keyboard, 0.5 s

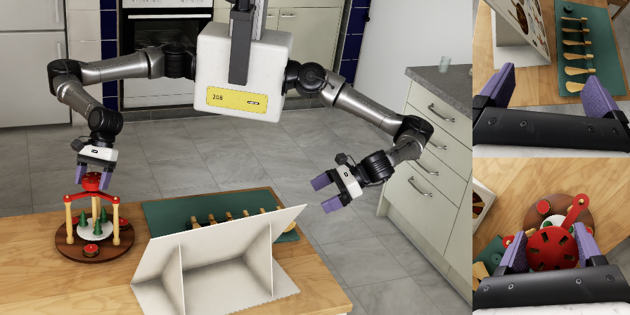R -322 899 1375, -15 85 -50, -96 0 28, 61. L 316 888 1378, -83 55 -12, -17 -4 98, 94. Base. Camera 1101, 4 50 87, 100 -9 0

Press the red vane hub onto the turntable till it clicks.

R> f2 z11
